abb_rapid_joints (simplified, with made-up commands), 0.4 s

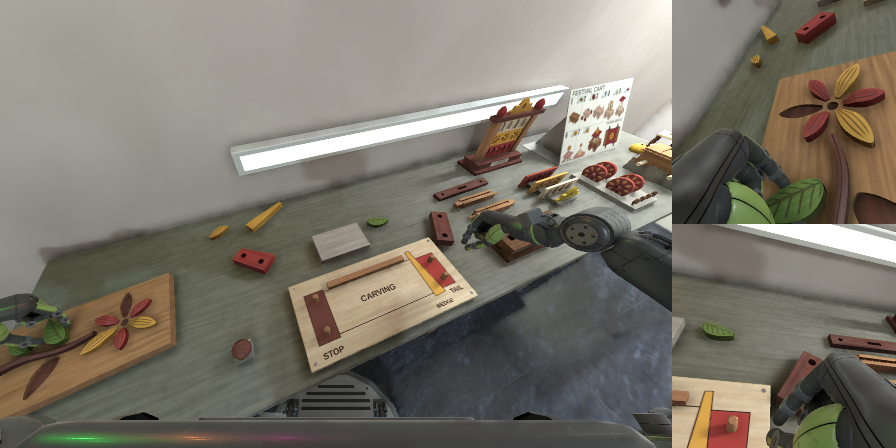R joints 2 78 -8 113 81 -47 27, 437 -335 866, -2 38 -93, 100 4 -1, 0, tips 15 38 124, 16 56 126, 6 43 74, -10 40 66, -21 39 60. L joints 47 90 -91 45 164 -76 -100, 251 648 784, -11 -19 -98, -82 58 -2, 20, tips 15 -23 125, 15 -70 126, 6 -45 62, -10 -43 56, -22 -42 51. Torso joints 361. Base. Head 0 49. Camera 98 1 1327, 66 0 -75, 0 -100 0
T_ROB_R: MoveAbsJ [2.3,78.1,-8.5,112.7,81.5,-47.2,27.2], v10, fine, tool0;
T_ROB_R: g_MoveTo 0.0;
T_ROB_R: Set_thumb [14.9,38.0,124.0];
T_ROB_R: Set_index [16.2,56.0,125.5];
T_ROB_R: Set_middle [6.5,43.2,74.1];
T_ROB_R: Set_ring [-9.8,40.0,66.4];
T_ROB_R: Set_little [-20.9,39.0,60.0];
T_ROB_L: MoveAbsJ [46.7,89.8,-90.7,45.2,163.8,-76.4,-100.2], v10, fine, tool0;
T_ROB_L: g_MoveTo 19.9;
T_ROB_L: Set_thumb [14.9,-22.7,124.5];
T_ROB_L: Set_index [15.0,-69.9,125.6];
T_ROB_L: Set_middle [6.4,-45.3,62.4];
T_ROB_L: Set_ring [-9.8,-42.7,55.9];
T_ROB_L: Set_little [-22.0,-42.0,51.1];
Set_torso [361.1];
Set_base [0.0,0.0,0.0];
Set_head [0.0,48.7];

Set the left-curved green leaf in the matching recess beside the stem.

T_ROB_R: MoveAbsJ [2.2,77.9,-8.6,112.6,81.2,-47.2,27.2], v10, fine, tool0;
T_ROB_R: Set_thumb [14.7,37.5,124.6];
T_ROB_R: Set_index [15.5,55.6,126.1];
T_ROB_R: Set_middle [6.5,43.2,75.0];
T_ROB_R: Set_ring [-9.9,39.9,66.7];
T_ROB_R: Set_little [-20.6,39.0,60.1];
T_ROB_L: MoveAbsJ [46.9,91.5,-88.2,46.9,161.7,-76.9,-98.4], v40, fine, tool0;
T_ROB_L: g_MoveTo 23.5;
T_ROB_L: Set_thumb [14.9,-20.7,124.5];
T_ROB_L: Set_index [15.2,-71.9,125.7];
T_ROB_L: Set_middle [6.4,-43.8,68.0];
T_ROB_L: Set_ring [-9.8,-42.2,59.4];
T_ROB_L: Set_little [-21.5,-40.4,53.6];
Set_torso [362.7];
Set_base [-0.1,0.1,0.0];
